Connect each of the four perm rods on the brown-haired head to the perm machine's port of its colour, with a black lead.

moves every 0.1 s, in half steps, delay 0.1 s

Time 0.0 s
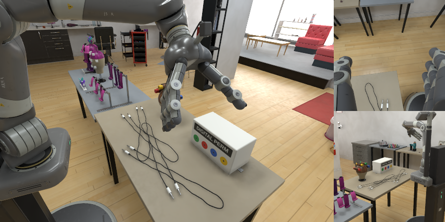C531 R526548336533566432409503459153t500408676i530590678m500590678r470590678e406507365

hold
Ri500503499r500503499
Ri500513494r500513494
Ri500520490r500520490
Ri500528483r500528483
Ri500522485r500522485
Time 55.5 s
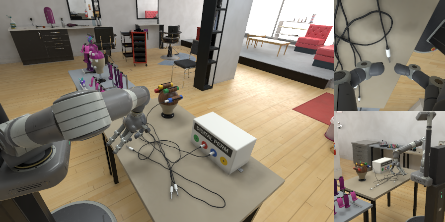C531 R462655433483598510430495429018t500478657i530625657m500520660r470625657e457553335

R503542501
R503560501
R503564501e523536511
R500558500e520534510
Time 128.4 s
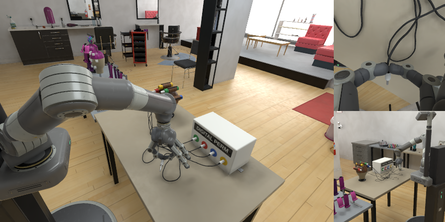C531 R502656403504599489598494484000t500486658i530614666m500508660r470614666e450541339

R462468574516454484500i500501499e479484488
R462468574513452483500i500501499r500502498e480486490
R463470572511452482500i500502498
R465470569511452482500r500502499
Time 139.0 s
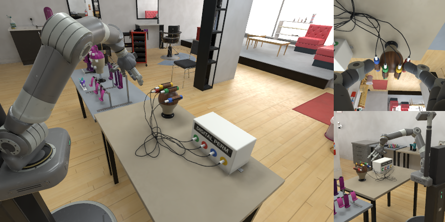C531 R462597494535590524444500583060t500458667i530625657m500540669r470625657e435521379

hold
hold
hold
hold
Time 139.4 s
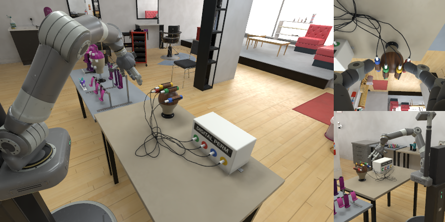C531 R461596493535591523444500583060t500457667i530625657m500540669r470625657e435521379

hold
hold
hold
hold
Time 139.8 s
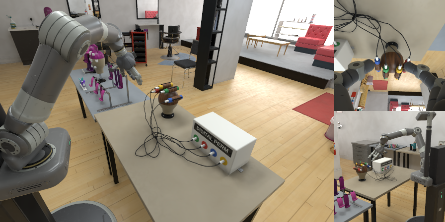C531 R461596493535591523444500583060t500457667i530625657m500540669r470625657e435521379

hold
hold
hold
hold
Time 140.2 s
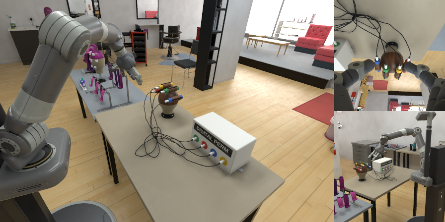C531 R461596493535591523444500583060t500457667i530625657m500540669r470625657e435521379

done
